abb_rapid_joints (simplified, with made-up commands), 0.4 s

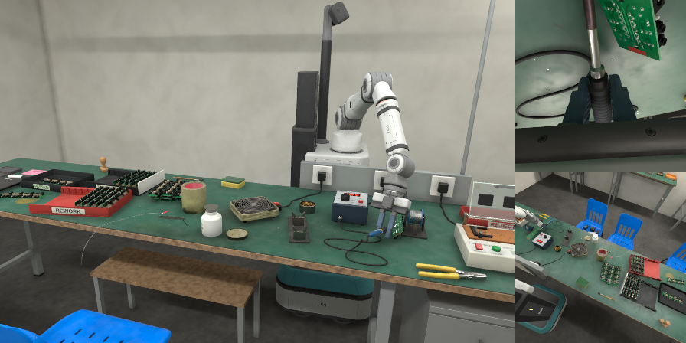R joints 74 58 77 -38 28 70, 193 -717 32, -18 -42 -89, 92 -40 1, 19. Torso joints 466. Base. Camera 54 -1851 569, -23 93 -30, 97 24 0
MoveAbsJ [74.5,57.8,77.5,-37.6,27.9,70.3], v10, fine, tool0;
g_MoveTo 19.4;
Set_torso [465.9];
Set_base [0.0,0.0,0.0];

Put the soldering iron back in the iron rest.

MoveAbsJ [76.8,54.0,82.4,-21.1,27.1,44.8], v200, fine, tool0;
g_MoveTo 0.3;
